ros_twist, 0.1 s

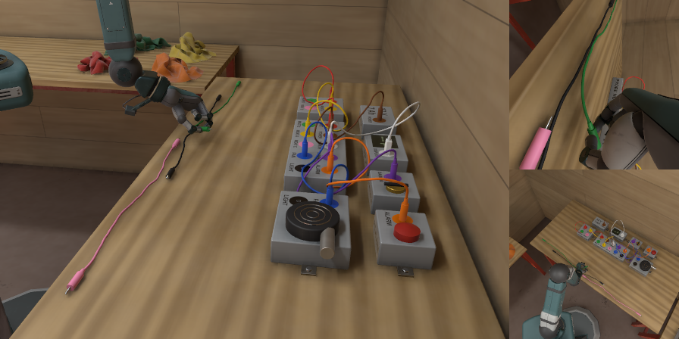R 477 -262 31, 17 -70 -70, 97 24 0, 1, tips 18 35 106, 18 58 107, 6 45 63. Base. Camera -84 -1176 481, 55 70 -46, 79 -61 0

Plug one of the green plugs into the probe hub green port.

twist: {linear: {x: 0.012, y: -0.002, z: 0.055}, angular: {x: 0.04, y: -0.03, z: 0.01}}
gripper: {position: 0.001}
thumb: {thumb_x: 0.000, thumb_y: 0.000, thumb_z: 0.000}
index: {index_x: 0.001, index_y: -0.011, index_z: -0.001}
middle: {middle_x: 0.000, middle_y: 0.000, middle_z: 0.000}
cmd_vel: {linear: {x: 0.000, y: 0.000}, angular: {z: 0.00}}
